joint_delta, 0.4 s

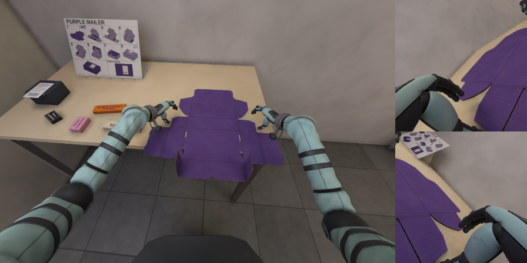R joints 29 29 1 89 62 -55 0, 625 -268 828, 37 22 -90, 86 28 42, 62, tips 14 1 104, 17 76 105, 4 76 105. L joints 42 25 -19 79 56 -48 7, 657 120 828, 33 -28 -90, -80 42 -42, 60, tips 14 -3 105, 18 -75 105, 3 -75 105. Torso joints 212. Base. Head 0 42. Camera 160 0 1328, 62 0 -78, 0 -100 0

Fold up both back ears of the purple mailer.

R504495496478499515482497t498503500i500500500m500500500 L505495495475504518481501t499500500i500500501m500500500 B500500500 E499500
